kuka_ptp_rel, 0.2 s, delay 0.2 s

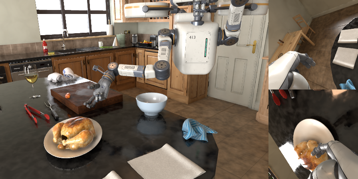R joints 57 0 95 101 -3 -78 84, 422 -562 164, 95 -32 3, -5 -22 -97, 78, tips 15 -1 124, 24 90 125, 6 94 125, -10 40 66, -22 39 60. L joints 140 -3 -91 56 101 -96 59, 438 -76 531, 0 1 -100, -100 0 0, 76, tips 15 -1 124, 24 -90 125, 6 -94 125, -10 -40 67, -22 -39 60. Torso joints 718. Camera 1382 -249 511, -95 -9 -31, -9 100 -2

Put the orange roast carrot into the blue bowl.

R: PTP_REL {A1 -5.58, A2 5.47, A3 -3.12, A4 -1.91, A5 1.18, A6 -0.58, A7 -8.10}
R: GRIP(62.3)
R: SET_thumb({thumb_x 0.2, thumb_y 4.0, thumb_z -0.7})
R: SET_index({index_x 0.0, index_y -1.6, index_z -0.2})
L: PTP_REL {A1 -3.27, A2 5.50, A3 -4.24, A4 11.97, A5 -1.97, A6 4.89, A7 5.21}
L: GRIP(40.8)
L: SET_thumb({thumb_x 0.0, thumb_y -6.0, thumb_z 0.0})
L: SET_index({index_x 0.0, index_y 6.5, index_z 0.1})
L: SET_middle({middle_x 0.0, middle_y 7.6, middle_z 0.0})
